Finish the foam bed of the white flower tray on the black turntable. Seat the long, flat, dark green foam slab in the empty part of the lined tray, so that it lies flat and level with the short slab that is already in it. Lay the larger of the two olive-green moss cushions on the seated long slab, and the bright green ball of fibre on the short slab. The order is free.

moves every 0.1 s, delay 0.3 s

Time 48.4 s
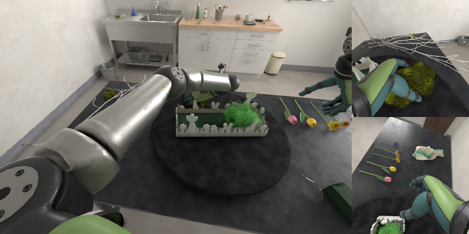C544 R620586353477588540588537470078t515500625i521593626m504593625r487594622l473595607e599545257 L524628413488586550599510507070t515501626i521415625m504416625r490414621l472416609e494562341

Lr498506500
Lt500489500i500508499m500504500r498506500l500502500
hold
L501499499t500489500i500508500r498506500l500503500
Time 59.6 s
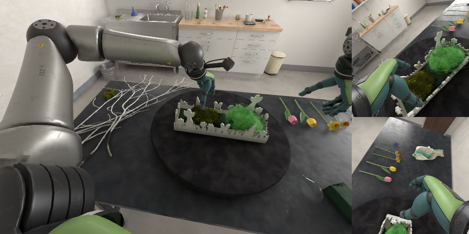C544 R620586353477588540588537470078t515500625i521593626m504593625r487594622l473595607e599545257 L529598370511599487454493412096t515512623i521396625m504393626r488393622l472395602e428537343

hold
hold
hold
hold
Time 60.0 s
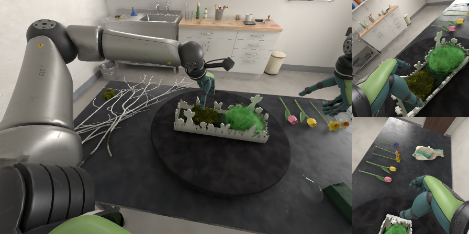C544 R620586353477588540588537470078t515500625i521593626m504593625r487594622l473595607e599545257 L529598370511599487454493412096t515512623i521396625m504393626r488393622l472395602e428537343

hold
hold
hold
hold
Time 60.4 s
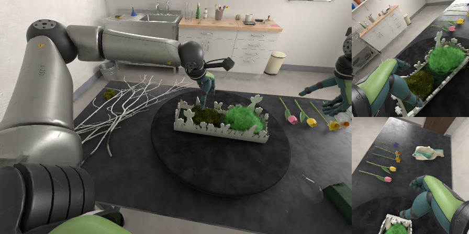C544 R620586353477588540588537470078t515500625i521593626m504593625r487594622l473595607e599545257 L529598370511599487454493412096t515512623i521396625m504393626r488393622l472395602e428537343

hold
hold
hold
hold
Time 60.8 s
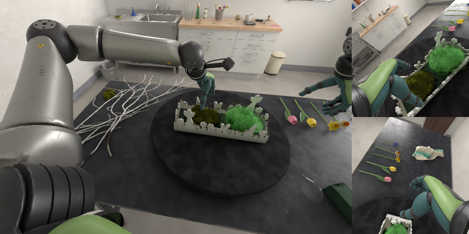C544 R620586353477588540588537470078t515500625i521593626m504593625r487594622l473595607e599545257 L529598370511599487454493412096t515512623i521396625m504393626r488393622l472395602e428537343

hold
hold
hold
hold
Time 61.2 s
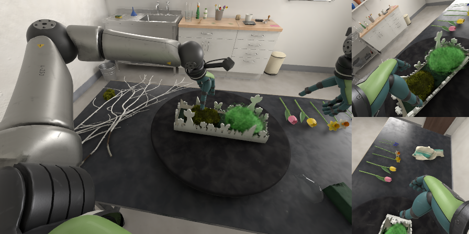C544 R620586353477588540588537470078t515500625i521593626m504593625r487594622l473595607e599545257 L529598370511599487454493412096t515512623i521396625m504393626r488393622l472395602e428537343

hold
hold
hold
hold
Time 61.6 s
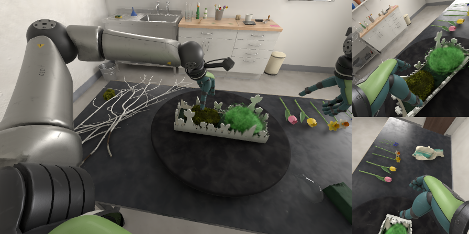C544 R620586353477588540588537470078t515500625i521593626m504593625r487594622l473595607e599545257 L529598370511599487454493412096t515512623i521396625m504393626r488393622l472395602e428537343

hold
hold
hold
hold
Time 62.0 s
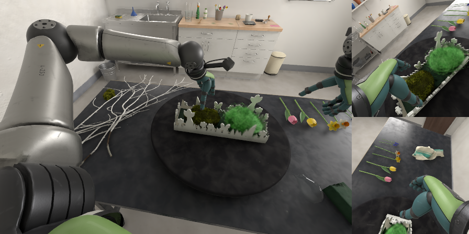C544 R620586353477588540588537470078t515500625i521593626m504593625r487594622l473595607e599545257 L529598370511599487454493412096t515512623i521396625m504393626r488393622l472395602e428537343

hold
hold
hold
hold
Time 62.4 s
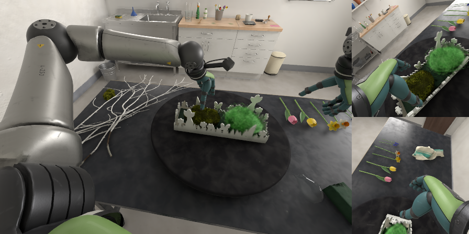C544 R620586353477588540588537470078t515500625i521593626m504593625r487594622l473595607e599545257 L529598370511599487454493412096t515512623i521396625m504393626r488393622l472395602e428537343

hold
hold
hold
hold
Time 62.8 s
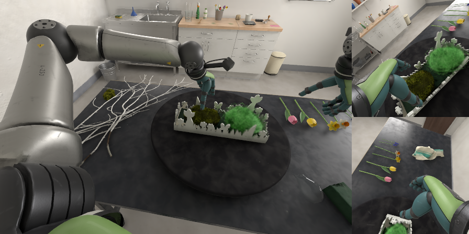C544 R620586353477588540588537470078t515500625i521593626m504593625r487594622l473595607e599545257 L529598370511599487454493412096t515512623i521396625m504393626r488393622l472395602e428537343

hold
hold
hold
hold
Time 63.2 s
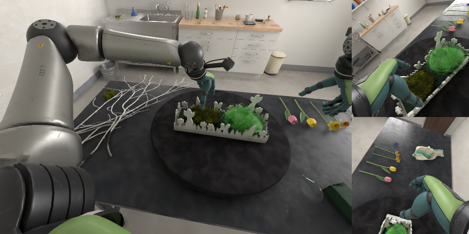C544 R620586353477588540588537470078t515500625i521593626m504593625r487594622l473595607e599545257 L529598370511599487454493412096t515512623i521396625m504393626r488393622l472395602e428537343

hold
hold
hold
hold
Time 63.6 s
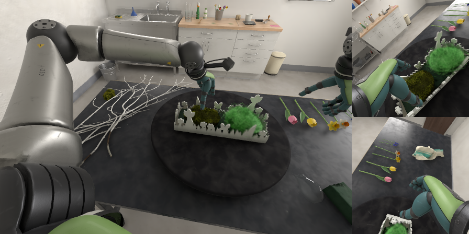C544 R620586353477588540588537470078t515500625i521593626m504593625r487594622l473595607e599545257 L529598370511599487454493412096t515512623i521396625m504393626r488393622l472395602e428537343

hold
hold
hold
hold
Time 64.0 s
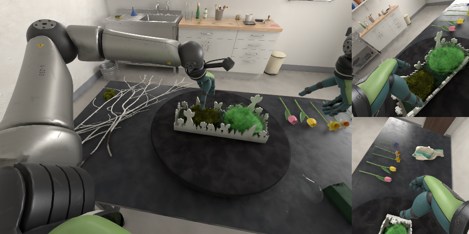C544 R620586353477588540588537470078t515500625i521593626m504593625r487594622l473595607e599545257 L529598370511599487454493412096t515512623i521396625m504393626r488393622l472395602e428537343

hold
hold
hold
hold
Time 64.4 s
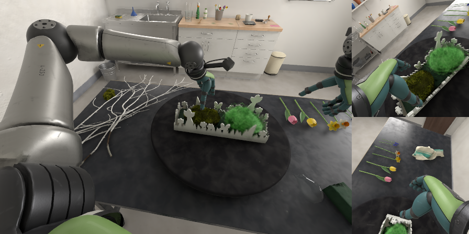C544 R620586353477588540588537470078t515500625i521593626m504593625r487594622l473595607e599545257 L529598370511599487454493412096t515512623i521396625m504393626r488393622l472395602e428537343

hold
hold
hold
hold
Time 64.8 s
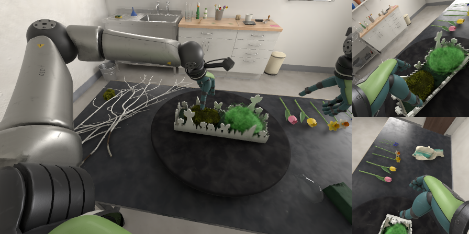C544 R620586353477588540588537470078t515500625i521593626m504593625r487594622l473595607e599545257 L529598370511599487454493412096t515512623i521396625m504393626r488393622l472395602e428537343

hold
hold
hold
hold
